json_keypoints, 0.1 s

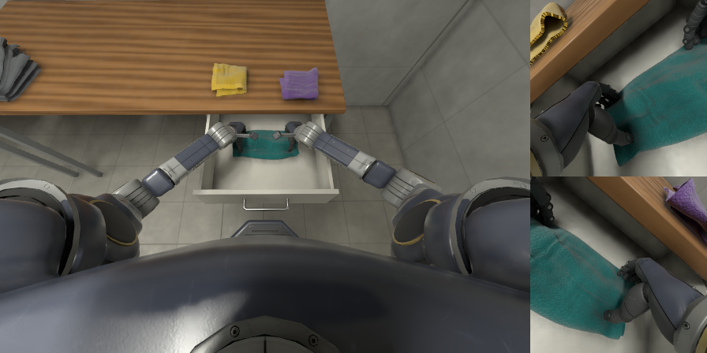R 536 -106 662, -1 8 -100, 100 7 0, 77, tips 15 1 124, 21 92 125, 4 93 125, -12 93 122, -28 95 107. L 536 102 661, 0 -9 -100, -100 7 0, 77, tips 15 -1 125, 21 -93 126, 4 -93 125, -12 -89 121, -28 -89 109. Base. Head 0 69. Camera 89 0 1378, 36 0 -93, 0 -100 0
{"right": {"points": [537.3, -116.0, 782.0, 487.8, -109.2, 662.6, 584.3, -102.5, 662.2], "thumb": [14.9, 0.8, 123.9], "index": [20.8, 92.3, 125.1], "middle": [4.0, 92.7, 125.1], "ring": [-12.4, 93.0, 121.7], "little": [-28.0, 94.8, 107.2]}, "left": {"points": [536.5, 112.2, 780.7, 487.6, 104.9, 661.1, 584.3, 98.1, 661.3], "thumb": [15.3, -1.4, 124.9], "index": [21.0, -93.0, 125.5], "middle": [4.1, -93.4, 124.9], "ring": [-12.3, -88.9, 121.2], "little": [-27.6, -89.2, 108.8]}, "base": [0.0, 0.0, 0.000], "head": [-0.001, 1.201]}

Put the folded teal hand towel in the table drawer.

{"right": {"points": [528.3, -115.9, 795.0, 487.8, -109.1, 672.6, 582.7, -102.5, 678.7], "thumb": [15.9, 1.8, 124.9], "index": [20.8, 92.1, 125.2], "middle": [4.0, 93.1, 124.9], "ring": [-12.5, 93.3, 121.8], "little": [-27.9, 94.4, 107.3]}, "left": {"points": [527.5, 112.2, 793.7, 486.7, 104.8, 671.0, 583.6, 98.1, 677.8], "thumb": [14.6, -1.0, 124.7], "index": [20.9, -92.5, 125.5], "middle": [4.1, -93.0, 125.0], "ring": [-12.3, -88.2, 121.3], "little": [-27.7, -89.3, 108.8]}, "base": [0.0, 0.1, 0.000], "head": [0.000, 1.199]}
